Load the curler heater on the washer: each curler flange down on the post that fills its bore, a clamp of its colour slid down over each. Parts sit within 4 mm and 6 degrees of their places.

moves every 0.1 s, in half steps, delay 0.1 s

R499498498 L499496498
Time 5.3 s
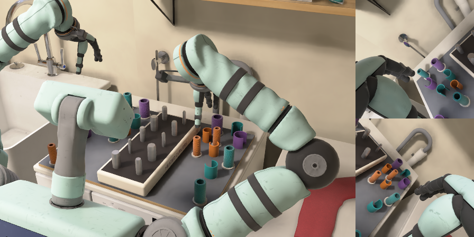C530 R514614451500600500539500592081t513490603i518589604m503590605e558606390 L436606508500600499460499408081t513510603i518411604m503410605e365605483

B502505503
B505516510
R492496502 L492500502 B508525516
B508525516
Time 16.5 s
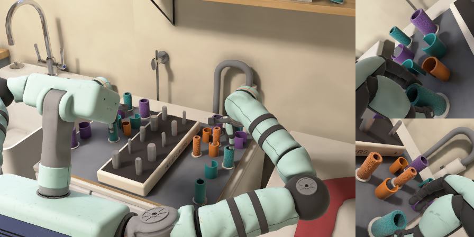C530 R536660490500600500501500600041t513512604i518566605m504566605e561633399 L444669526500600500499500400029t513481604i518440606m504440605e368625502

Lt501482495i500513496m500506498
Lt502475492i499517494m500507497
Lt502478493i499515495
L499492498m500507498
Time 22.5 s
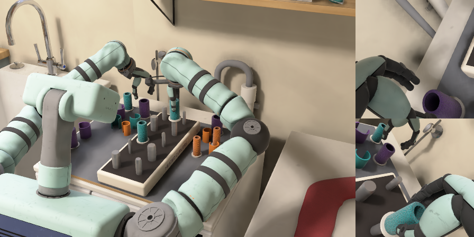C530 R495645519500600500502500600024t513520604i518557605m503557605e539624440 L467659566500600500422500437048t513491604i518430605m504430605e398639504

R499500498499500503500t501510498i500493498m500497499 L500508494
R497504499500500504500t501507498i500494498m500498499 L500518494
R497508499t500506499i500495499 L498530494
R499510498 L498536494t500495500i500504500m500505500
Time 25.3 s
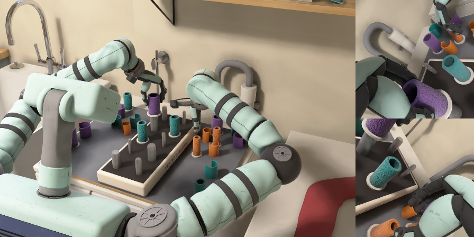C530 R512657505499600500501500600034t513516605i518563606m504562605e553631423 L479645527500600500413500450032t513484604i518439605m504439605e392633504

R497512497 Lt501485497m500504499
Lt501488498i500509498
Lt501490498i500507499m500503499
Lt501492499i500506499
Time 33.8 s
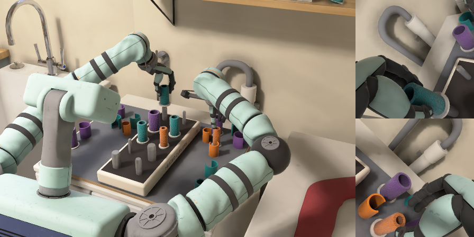C530 R529660517500600500551500586034t513516605i518562606m504563606e549629430 L487645543500600500422500437024t513479604i518443605m504442605e407631500

R495514498499500498500 L497502497505500502500
R495524498 L497506497
R497532497t500503500i500496500m500497500 L497510497
R497532499t500506500i500494500m500494500 L497510497t500488497i499508498m500505498
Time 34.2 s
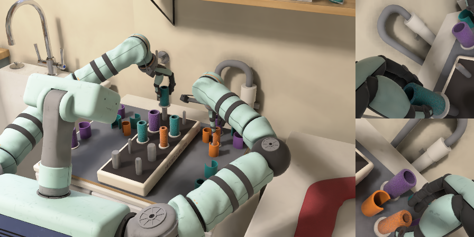C530 R529664517500600500551500586034t513516605i518562606m504563606e550631430 L486647543499600502422500437024t513479604i518443605m504442605e407632500

R497526499i500494500 L497510497
R497518497t500505500i500494500m500494500 L497514497
R497508497t500501500i500498500m500499500 L497520497
Rt501511497i500492497m500496498 L497526497
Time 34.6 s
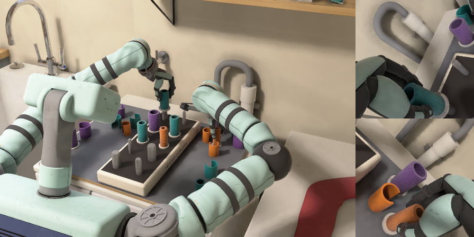C530 R529670517500600500551500586021t513522605i518556606m504556606e551634430 L486651543499600502422500437024t512479604i518443605m503442605e406634501

Rt502521493i499486495m500493497 L497532497t501487497
Rt501516495i499490496m500495498 L497532497
R499494498t502517494i499489496 L497526499
R499480498i500488496m500495498 L497520497
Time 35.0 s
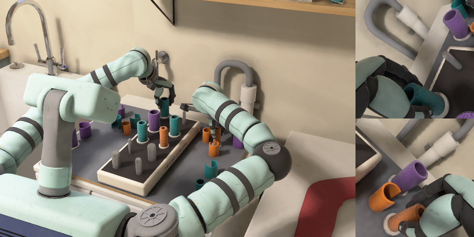C530 R529670517500600500551500586017t512525604i517554605m504555605e551634430 L486658543499600502422500437024t512479604i518443605m503442605e404639502

R497460499t502516495i500489497 L497512497t501491498i499506499m500504499
R497432497t502515495 Lt500497500i500502500m500501500
R495410498 L498496496t500501500i500499500m500499500
R489404505500494500500t502514496i499490497m500496499 L498494496t500501500i500499500m500499500
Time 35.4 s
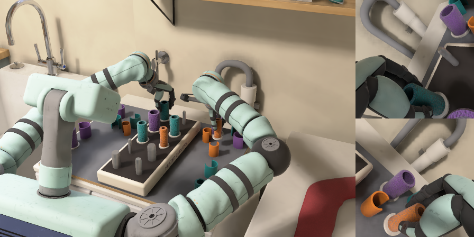C530 R529660517500600500551500586017t513525604i518554605m503555604e550631430 L486660543499600502422500437026t512481605i518442605m503442605e403641503

R477412512500484500500t502512496i499491497 L497490497t500499500i500501500m500501500
R458440524499474498500m500497499 L497476499t500499500i500500499m500500499
R440468538500468500500t501513496m501496499 L495460498t500503500i500496500m500496500
R430484544502464499500t502515495i500489496m501496498e459500547 L485436495500504500500t500510500i500489500m500489500
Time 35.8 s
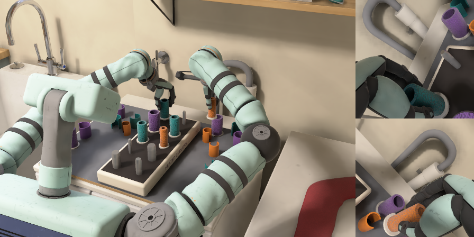C530 R522645522500600499538501592017t513525604i518554605m503555605e544624435 L487657543499600502422500437028t512482605i518441605m503441605e404640503

R428492545502462499500t502517494i499488496m500495498e457508548 L469420489500508500500t501511499i500489500m500489500
R431494542502464499500i499488496 L443432478500510500500t501507500i500493500m500493500
R436500539500468500500t502518494 L419458471499512498500i500498500
R454506530500476500500t502515495i500489496 L403480469497512499500
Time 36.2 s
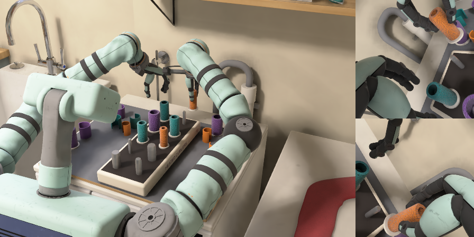C530 R508643532501600499512500599016t513525604i517554605m503554605e535625444 L478644540499600503419501442049t513491604i518430605m503430605e399633503

R472510516503484501500t502517494i500488496m501495498 L397494467498510501500t500499500
R489506505503492501500t502515495i499489496m501496498 L398500464498510501500
Rt501511497i499492498m501497499 L400502462496512502500
R500496496 L398504462496512502500
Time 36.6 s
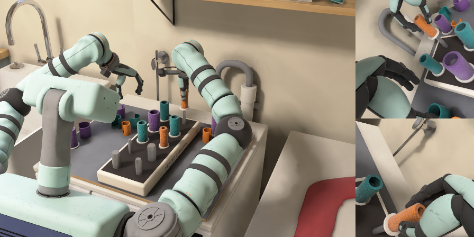C530 R503646536500600500501500600017t512525604i518554605m504555604e531627449 L456643533500600502414501449048t513491605i518430605m503430605e377635506

L397508465496512502500
L399512466496512502500
L399514466496510502500
L402520467496510502500
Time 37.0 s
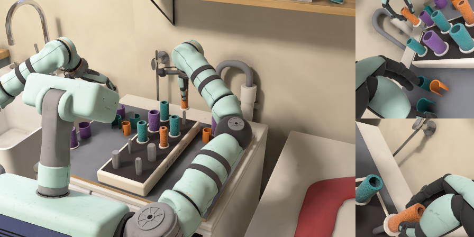C530 R502645536500600500501500600017t512524604i518554605m504555605e531628449 L434645526500600502410501456048t513491605i518430605m503430605e354638502

L406530466496512502500
L415542468498512501500
L429552475498510501500
L454548484496508502500
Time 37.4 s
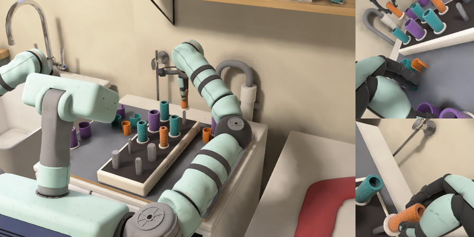C530 R502645536500600500502500600017t512524604i518554605m504555605e531628449 L415653519501600501407501464048t513491605i518430605m503430605e333641491

L479536491
Rt502511497m500497499 L496518495
L500504496
hold
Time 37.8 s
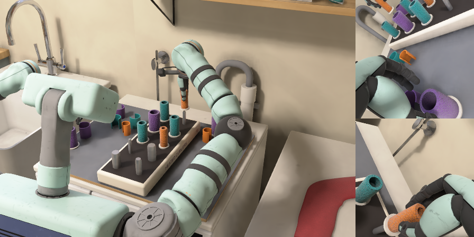C530 R503646536500600500502500600017t512524604i518554605m504555605e531628449 L410660518500600500406500466048t513491605i518430605m503430605e326642484

hold
L499496498
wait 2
R502498495
hold
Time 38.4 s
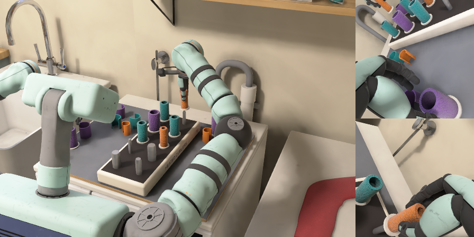C530 R502645536500600500502500600017t513524604i518554605m504555605e531628449 L410660518500600499406500466048t513491605i518430605m503430605e326642484

hold
hold
R503500497502500504500 L502506499502502499500
R503502497503500507500 L504514498
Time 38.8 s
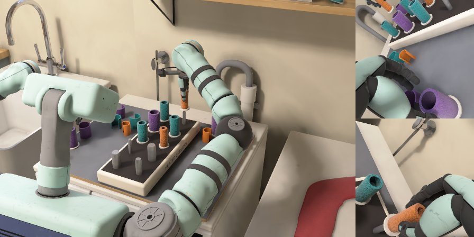C530 R503646535500600500502500600017t513524604i518554605m504555605e531628448 L410660518500600500406500467048t513491605i518430605m503430605e326642484

R503506497 L504524498
R500508496 L504532498t500497500i500503500m500503500
R498510496 L501532497t500495500i500505500m500505500
R500510496 L501526497t500495500i500505500m500505500
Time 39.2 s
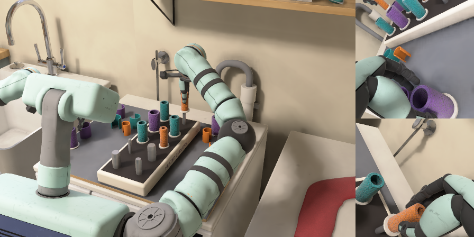C530 R503648535497600501502499600017t513524604i518554605m504555605e533629448 L411666518500600500406500467045t513490605i518432605m503431605e325645484

R501514497 L501516497t500496500i500505500m500505500
R501518497 L501508497t500496500i500505500m500505500
R500526496 Lt500496500
R500532496 Lt500492499i500505499m500502499
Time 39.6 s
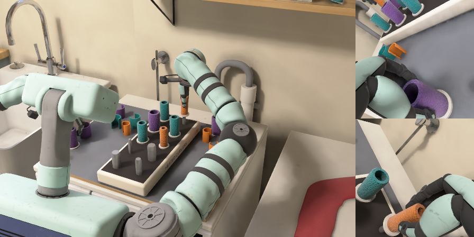C530 R503652535497600501502499600017t513524604i518554605m504555605e534631448 L411670518500600500406500467035t513485605i518438605m503438605e324646483

R501532497 Lt502477494i499514497m501506498
R501528497 L499494498t503467487i499522493m501510496
R501520497 L500482496t503473491i499519495m500508498
R501512497t502508498i500494498 L503466492501504502500t502477493i499518495m500509498
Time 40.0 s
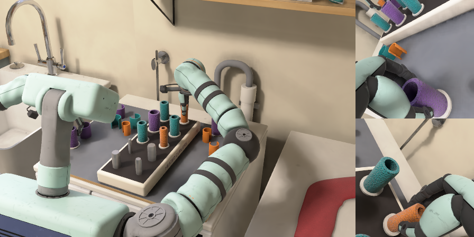C530 R503659535497600501502499600017t513524604i518554605m504555605e536635447 L411670518500600500406500467029t513481604i518438605m504440604e324646483

Rt500503500i500498500m500499500 L513442484501508502500t502482495i499515496m500507498
R501498497t499500500i500501500m500501500 L528424473500512500500t501487497i500512498m500505499
R503494497t500499500i500502500m500502500 L541424459500514500500t501491498i500509498m500503499
R505492496t500501500i500499500m500500499 L553436445500514500500t501493499i500507499m500502500
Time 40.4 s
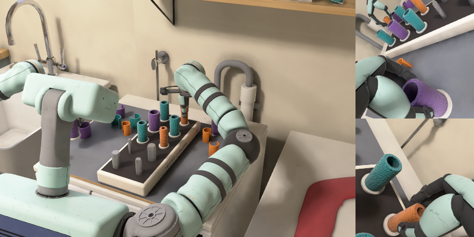C530 R503660535497600501502499600020t513523604i518555606m504555605e536636447 L415657514500600500403500474030t513482604i518439605m503440605e328643487

R516492496t500501500i499500500m500501500 L563450437500514500500t501495499i499505499m501501500
R532492498t500497499i500503499m500504500 L567462431500514500500t501495499i500504499
R560496499499500498500t500490499i500511499m500510500 L570474430499514498500
R582496499t500486500i500515500m500513501 L572482429499514498500t500492499i500506499
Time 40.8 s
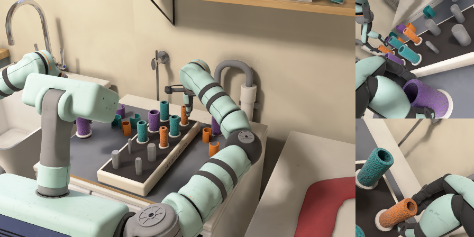C530 R508660535497600501502499600024t513521604i518557605m504558604e537636446 L429647501499600501401499484032t513484604i518439605m504440605e340639495

R592496498498500496500t500490501i500511501m500509501 L572486429499514498500t501488498i499509499m500503499
R588496498i500505500 L570490428499516498500t501486497i499510498m500504499
R566496498 L569494430499516498500
R542496498501500497500m500501500 L564496435499512498500t501488498i500508498m500503499
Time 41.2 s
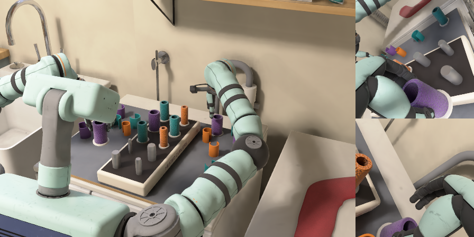C530 R527659536499600500501500600047t513509605i518570605m504569605e541638443 L444646485499600500400499495031t513483604i518439605m504440605e356634502

R518496497 L547498450500508500500t501490498
R503498497 L528498469500506500500t501491499i500507499m500502500
L513496484
L502496495499502498500t501491499
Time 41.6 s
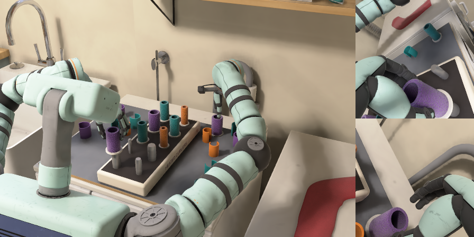C530 R531660536500600500501500600048t513509605i518570605m504570605e542638443 L454646476499600501400499501031t513483604i518439605m504440605e369631504

Lt501492499i499506499m500502499
L497498499t500494499i499505499m500501499
Lt500496499i499504499
Li500503499
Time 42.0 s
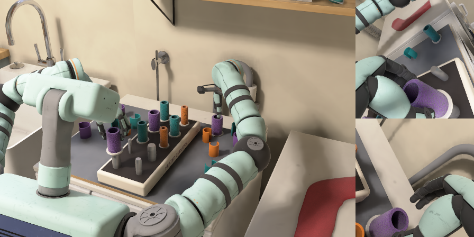C530 R531660536500600500501500600048t513509605i518570605m504570605e542638443 L454646476500600500400500502032t513484605i518439605m503440605e370631504

R497496499 L500496500t501494499i500504499
Lt501490499i500507499m500502500
R497496497 Lt501485497i499510498m500503499
L497498499t501484497i499511498m500504499
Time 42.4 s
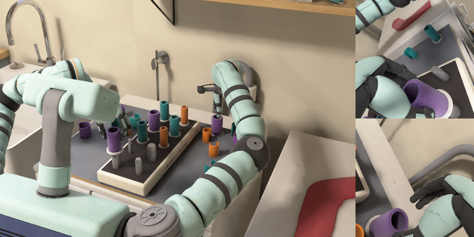C530 R531660536500600500501500600048t513509605i518570605m504570605e542638443 L454645476500600500400500502031t513483604i518439605m503440605e370631504

Lt501487497i499510498
Lt501489498i500508498m500503499
R498500496 L499498498t501491499i500507499m500502500
R498508496 L500500500499500498500t501492499i500506499
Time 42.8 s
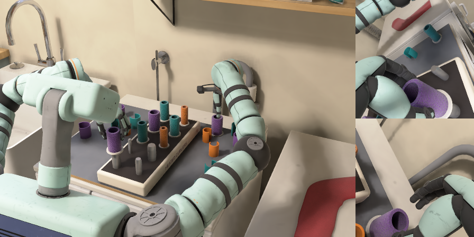C530 R531660536500600500501500600048t513509605i518570605m504570605e542638443 L454646477500600500400500502031t513483604i518439605m503440605e370632504

R498520496 L501502502497500499500t501493499
R499530498 L500504500t500494499i500505499m500501499
R499534498t500504500i500495500m500495500 L499508498t500495499i500504499
R498530496e503512501 L499510498t500496500
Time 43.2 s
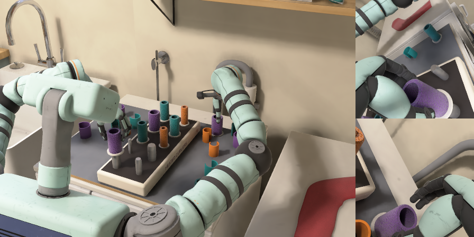C530 R531665536500600500501500600048t513509605i518570605m504569605e543640442 L454647477500600499400500502032t513484605i518439605m503440605e370633504

R498522496i500495500m500495500 L497512499t500495499i500505499m500501500
R497512497t500504500i500495500m500495500 L497516497t501491498i499507499m500502500
Rt500504500i500495500m500496500 L498522496t501489498
Rt500504500 L499530498t501489498i499508499
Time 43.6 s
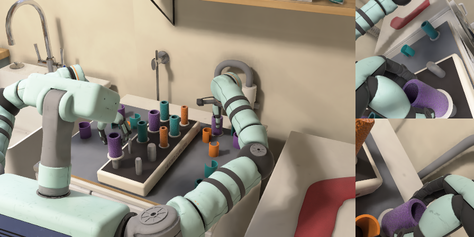C530 R531670536500600500501500600036t513514605i518563605m504563605e544642441 L454651477500600499400500502031t513483604i518439605m503440605e369635505

R499498498t500507498i500496499m500498499 L499532498e500536506
Rt501519495i499489497m500494498 L499530498t501491498
R498488496t502528491i499482495m500491497 L499524498i500507499
R498472494t502524493i499484496 L499516498t500493499i500506499
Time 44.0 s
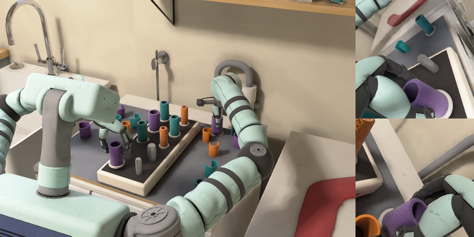C530 R531670536500600500501500600031t513517604i518561605m504561605e544643441 L454658477500600499400500502031t513483604i517439606m503440605e369641506

R492446492t502522494 L499508498t500496500i500503500m500501500
R486416486t502519495i500487497m500493498 Lt500499500i499500500m500499500
R474404474t502515497i500489498m500495499 L499494498t501500500i500499500
R460406460t501511498i500492499m500496499 L499492498t500501500i500498500m500498500
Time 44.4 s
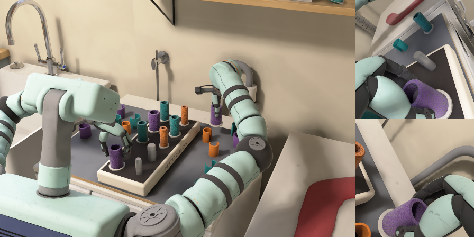C530 R529657534500600500501500600030t513517604i518561605m503560605e543637441 L454660477500600499400500502033t513485605i517438606m503440605e368643506

R445418447t501508498i500494499m500497499 L499484498t500502500i500498500m500497500
R434436434t500506499i500496499m500498499 L499472498t500503500i500497500m500497500
R426454427t500505500m501498500 L491456499t500499500i500501500m500501500
R422472422t500507499i500495499 L480438504500496500500t500498500i500501500m500501500
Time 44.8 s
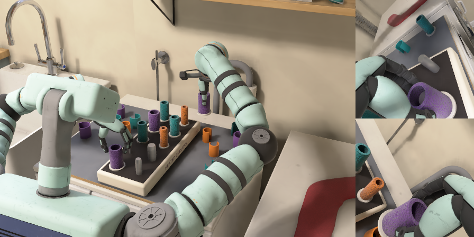C530 R516642522500600501502499600032t513516604i518561605m503560605e544628437 L454656477500600499400500502038t513487605i518435606m503437605e369640506

R419484419t501512498i500493499m500496499 L457442511500494500500
R417492420 L429466521502494499500
R417498420 L412488528502492499500
R417502420t501510498 L407500532500492500500i500501500e402522467
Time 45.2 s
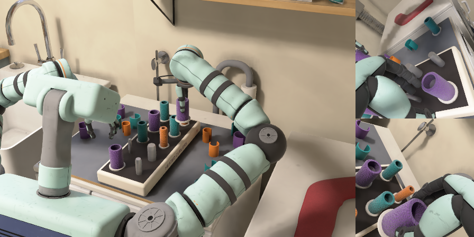C530 R499639505500600501502499600031t513516604i518561605m503560605e546622431 L443647481501600500400501498035t513485605i517437606m503438605e359634502

R418508422 L406504530500492500500
R424514426t501509499i499494499 L406506530501492502500
R440518438t500508499m501497500 L408510529499492503500
R462522460 L410516529499492503500
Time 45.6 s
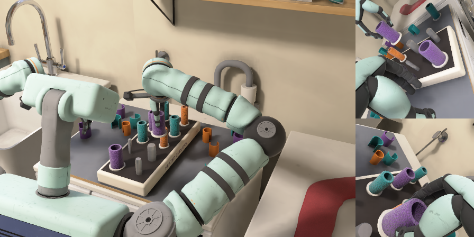C530 R482641489501600501502499600032t513516605i518561605m503560605e545616428 L422648488502600500400502492034t513485605i517437606m503438605e336637492

R481520480i500495499 L418524527501492502500
R492508492t501507499i500496499m500498499 L431532522501492502500
R498500496498498501500t501505499i500497499 L445536514e463396370
L464532508502496504500e491414406
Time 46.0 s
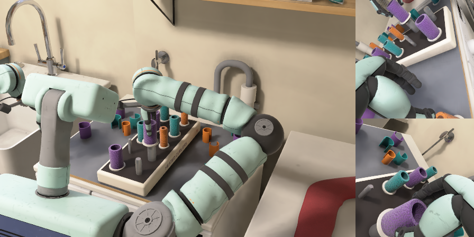C530 R478645485500600500501500600032t513516605i518561605m504560605e544615428 L406654494501600499401501486034t513485605i517437606m503438605e318630469

Rt500507499i500496499 L478526505503496501500e499464457
Rt500511498i500494499m500497499 L490518502
Rt501515497i500491499m500496499 L496504500
Rt501515497m500495499
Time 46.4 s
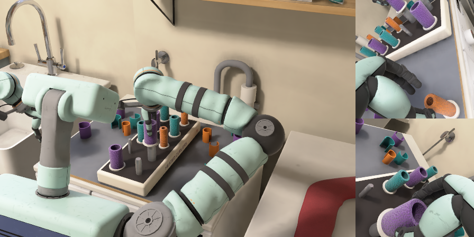C530 R478645485500600500501500600032t513516604i518561605m504560605e544615428 L403660495501600500401501484034t513485605i517437606m503438605e316618455

Rt501514498
R502496495t501511498i499492498m500496499
Rt500508499i499494499m500497499
Rt500506499i499496499m500498499
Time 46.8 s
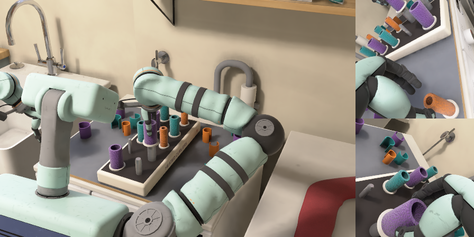C530 R478645485500600500501500600031t513516605i518561605m503560605e544615428 L402660495501600500401501484034t513485605i517437606m503438605e316618455

Rt500505499i500497499 L500498496
Rt500504500m500499500
Rt500506500
Rt501510498i500494499m500497499
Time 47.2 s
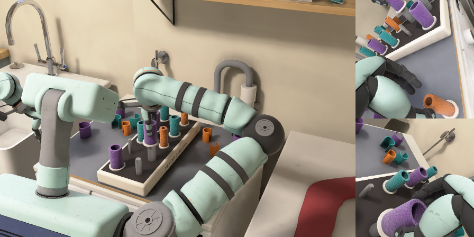C530 R478645485500600500501500600033t513515605i518561605m503560605e544615428 L403660495501600500401501484034t513485605i517437606m503438605e316618455

Rt501510498
R500498500499500498500t501506499i499496500 L499500498
R501500502500500496500m501498499 L501508497
R502504499500500496500t500507499i499495499 L502520499499498503500
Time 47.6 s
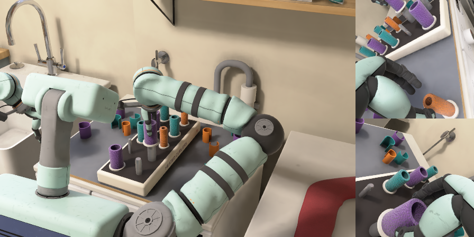C530 R478645485501600499501501600032t513516605i518561605m503560605e544615428 L403660495501600500401501484034t513485605i517437606m503438605e316618455

R501508497t500506499i500496499m500498500 L502530499
R501510497t500505499 L499532498500500500500t499495500i500507500m501505500
R501510497t500506499 L498530496
R501512497 L498524496t500495500i500507499m500505500
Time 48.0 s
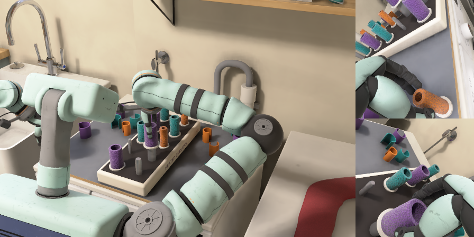C530 R479648486502600499501501600032t513516605i518561605m503560605e544616429 L403667495500600500401500484029t513482605i517441606m503440605e317619457

R501516497 L499514498t500495500m500505500
R501522497 Lt500495500i500502500
R501528497 Lt500495499i500503500m500501500
R501532497 L498498496t502482494i500512496m500504498
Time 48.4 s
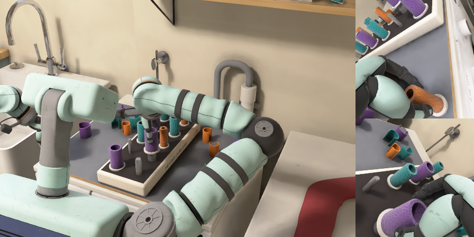C530 R479653486502600499501501600032t513516604i518561605m503560605e544618430 L403670495500600500401500484020t513478605i517445606m504446605e317619457

R501532497 Lt503473489i499520492m500507497
R501524497 L501490497t503478491i499517493m500506497
R499516498 L501476497500496500500t503480493i499518494m500507498
R499508498t500504500i500498500m500499500 L507458497500490500500t502481494i500516495m500506498
